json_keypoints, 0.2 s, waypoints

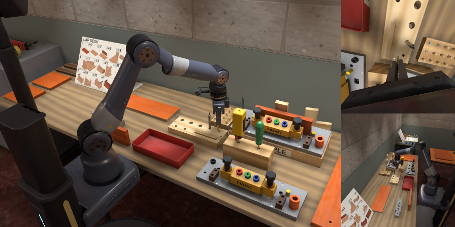R 505 -272 105, 0 0 -100, 86 51 0, 5. Base. Camera -489 -814 899, 65 53 -55, 58 -81 -9
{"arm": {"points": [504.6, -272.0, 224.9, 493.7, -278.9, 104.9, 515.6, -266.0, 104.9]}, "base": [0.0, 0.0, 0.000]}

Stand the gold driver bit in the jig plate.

{"arm": {"points": [446.2, -289.4, 231.4, 437.7, -294.7, 111.4, 454.9, -284.5, 111.4]}}
